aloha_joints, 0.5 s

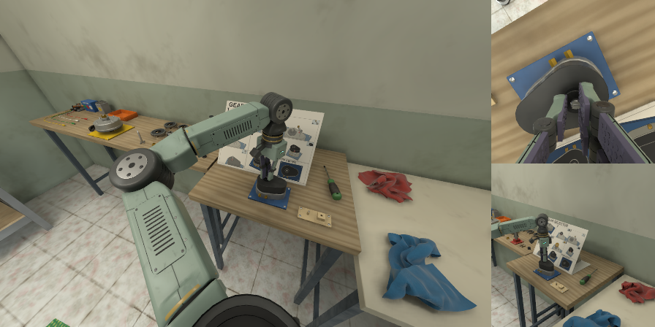R joints -44 101 74 104 75 102 165, 688 -77 953, 0 0 -100, 74 67 0, 12. Torso joints 615. Base. Camera 242 1 1357, 78 1 -62, 1 -100 0
[-0.775, 1.771, 1.297, 1.823, 1.301, 1.780, 2.876, 0.10, 0.615, 0.000, 0.000, 0.000]

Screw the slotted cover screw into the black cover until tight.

[-0.776, 1.780, 1.306, 1.818, 1.297, 1.769, 2.769, 0.14, 0.615, 0.000, 0.000, 0.000]
